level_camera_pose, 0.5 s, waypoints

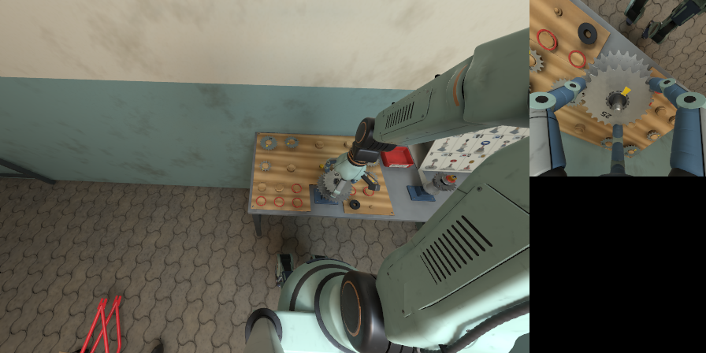R 265 576 281, 0 100 0, -100 0 -4, 97, tips 0 -58 147, 49 29 147, -47 27 147. Base. Camera 1509, 0 89 46, 100 0 0
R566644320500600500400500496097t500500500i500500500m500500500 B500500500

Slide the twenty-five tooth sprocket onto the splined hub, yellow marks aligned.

R566646320500600500400500496082t500508500i489494500m510495499
